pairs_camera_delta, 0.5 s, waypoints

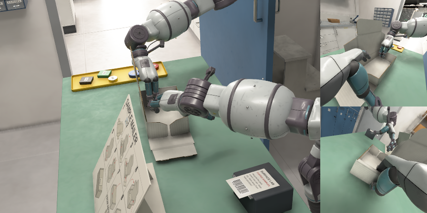R -27 -25 1625, 12 92 38, 16 36 -92, 5, tips 22 47 151, 28 72 154, 6 73 153. L 78 18 1379, 33 37 87, 89 18 -42, 119, tips 21 35 139, 30 -151 139, 6 -151 140. Base. Camera 1675, -9 -86 -50

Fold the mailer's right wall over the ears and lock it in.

R: position x=+0 y=-1 z=-1 rotation rx=-0.2 ry=+0.0 rz=+0.1 grip=-5 thumb thumb_x=+4 thumb_y=+26 thumb_z=-11 index index_x=+1 index_y=-21 index_z=-9 middle middle_x=+0 middle_y=-10 middle_z=-4 | L: position x=-4 y=-29 z=-8 rotation rx=-2.7 ry=+17.2 rz=+12.5 thumb thumb_x=+0 thumb_y=+0 thumb_z=+0 index index_x=+0 index_y=+0 index_z=+0 middle middle_x=+0 middle_y=+0 middle_z=+0 | base forward=+0 left=+0 turn_left=+0.0
